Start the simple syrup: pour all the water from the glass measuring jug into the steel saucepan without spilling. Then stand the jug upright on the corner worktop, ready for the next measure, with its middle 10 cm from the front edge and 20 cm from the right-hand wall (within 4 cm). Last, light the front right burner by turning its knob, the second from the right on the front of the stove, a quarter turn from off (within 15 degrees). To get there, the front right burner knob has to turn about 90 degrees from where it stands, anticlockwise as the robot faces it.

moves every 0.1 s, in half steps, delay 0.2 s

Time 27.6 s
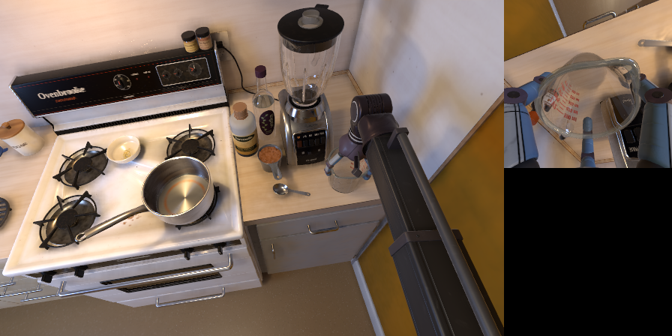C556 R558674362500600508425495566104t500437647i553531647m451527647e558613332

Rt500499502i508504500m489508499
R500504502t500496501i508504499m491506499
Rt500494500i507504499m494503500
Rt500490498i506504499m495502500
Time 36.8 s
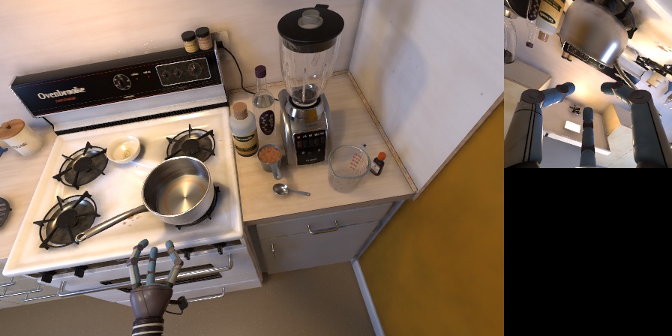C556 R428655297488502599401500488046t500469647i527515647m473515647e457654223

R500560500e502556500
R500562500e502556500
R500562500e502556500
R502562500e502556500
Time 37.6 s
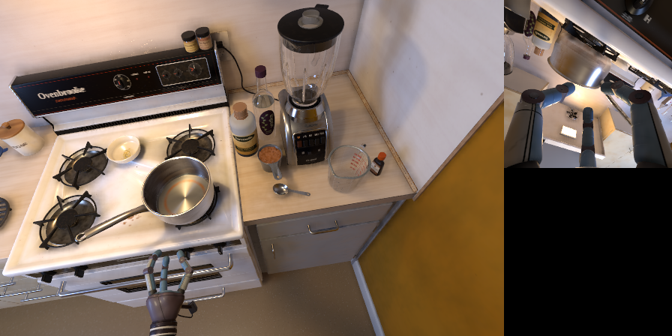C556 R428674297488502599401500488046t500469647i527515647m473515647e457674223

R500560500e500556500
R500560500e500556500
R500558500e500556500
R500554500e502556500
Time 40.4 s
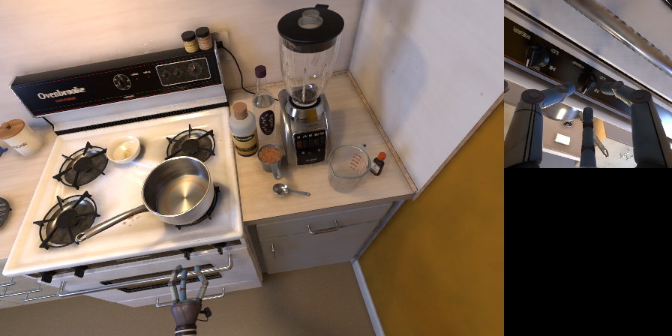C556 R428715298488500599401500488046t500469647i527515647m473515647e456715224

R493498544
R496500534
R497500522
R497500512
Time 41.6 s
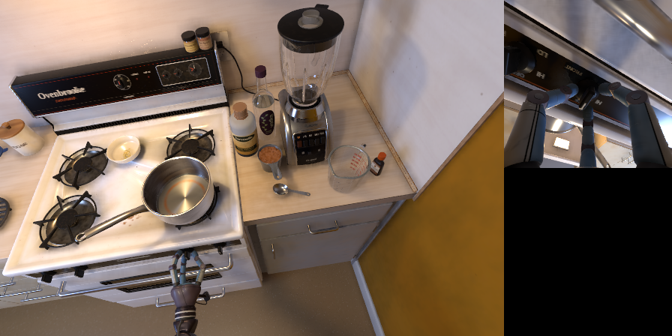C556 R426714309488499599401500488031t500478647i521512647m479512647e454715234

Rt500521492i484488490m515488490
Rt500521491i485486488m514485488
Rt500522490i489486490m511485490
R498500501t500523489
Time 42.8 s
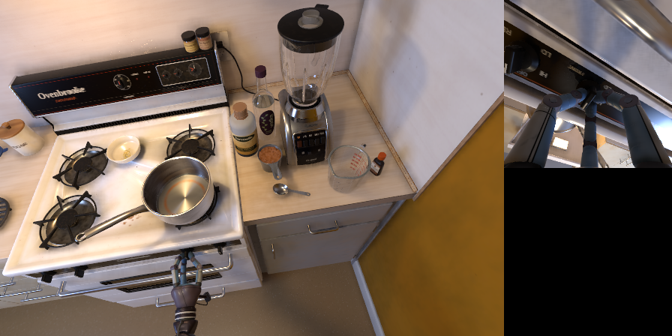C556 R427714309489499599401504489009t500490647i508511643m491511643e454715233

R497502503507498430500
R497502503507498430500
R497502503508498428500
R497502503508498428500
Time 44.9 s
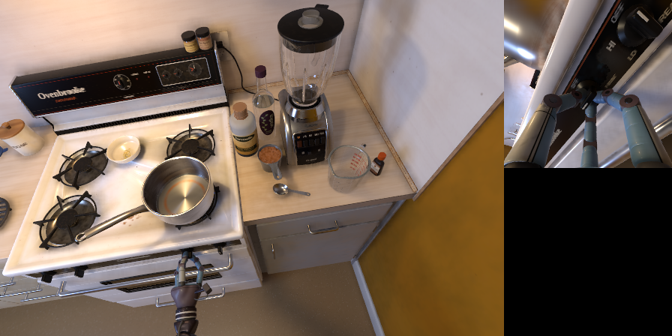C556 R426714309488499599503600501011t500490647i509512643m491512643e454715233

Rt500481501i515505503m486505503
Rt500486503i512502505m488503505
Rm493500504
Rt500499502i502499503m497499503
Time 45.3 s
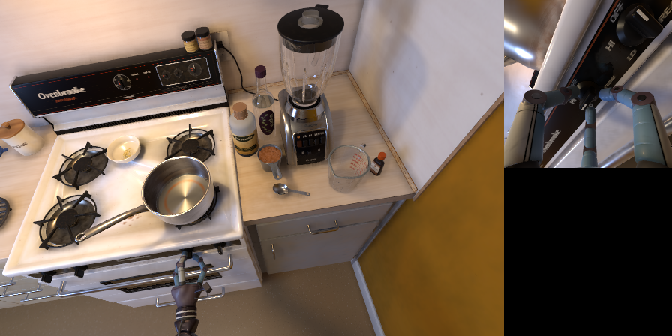C556 R427715309488500599503600500033t500477643i519517641m481517641e454715234

Ri500498501m500498501
Rm500499501
hold
hold
R500500492t500497499i503501500m497501500
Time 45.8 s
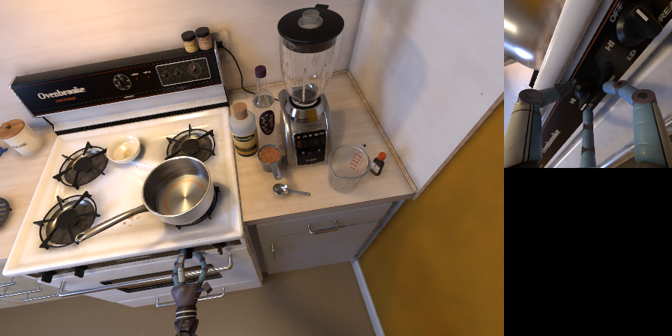C556 R427715309488500599503600500052t500466647i529517646m471517646e454715234

R503500480t500492500i507504500m492504500
R506500460t500486500i512507500m488507500
R508500442t500483500i515509500m485509500
R508500426t500485500i513508500m487508500
R511500416t500491500i509505500
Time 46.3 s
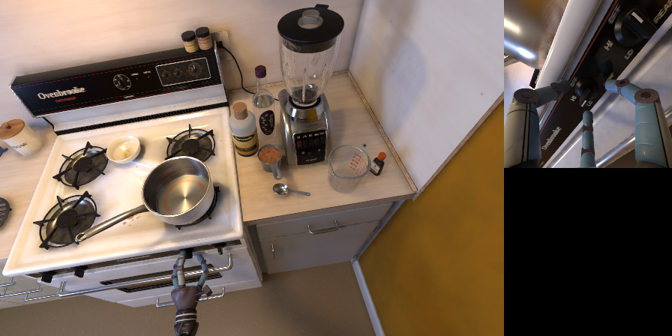C556 R427715307488500599503600500061t500461647i533519646m466519647e455715231

R509500416
R509500424
R506500442m499500500
R505500462
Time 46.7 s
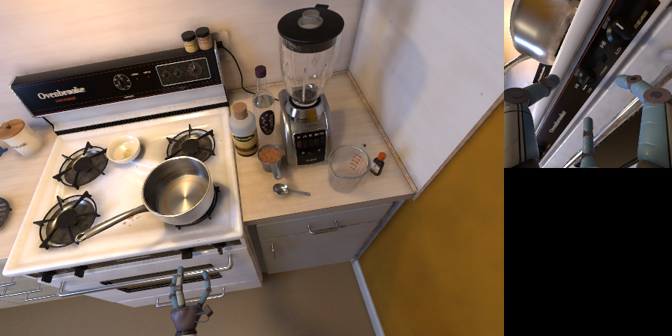C556 R428715295488500599503600500094t500444647i547527647m453528647e457715219

R503502480
R502502492
hold
R500500500
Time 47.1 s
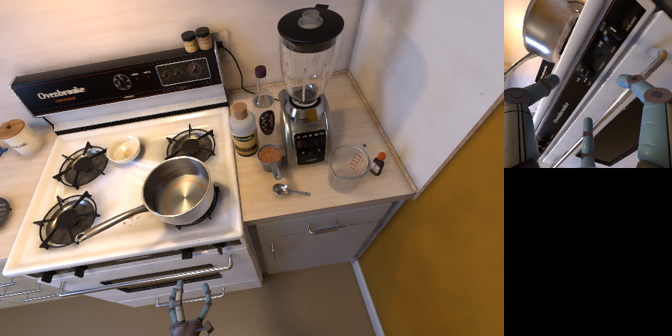C556 R430715285488500599503600500096t500444647i548528646m452528647e459715212

hold
hold
hold
hold
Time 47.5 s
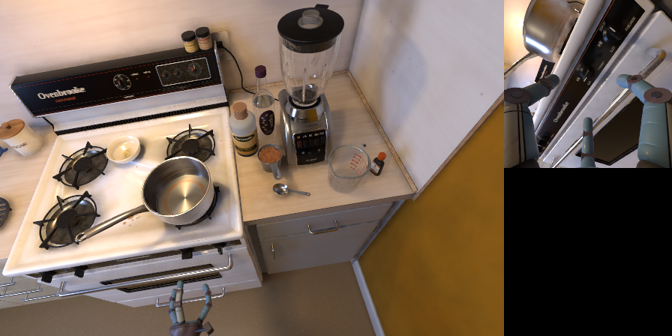C556 R430715284488500599503600500096t500444647i548528646m452528647e459715212

hold
hold
hold
hold
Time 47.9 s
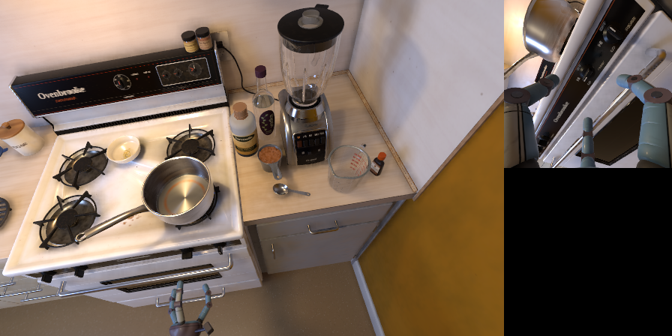C556 R430715284488500599503600500096t500444647i548528646m452528647e459715212

done
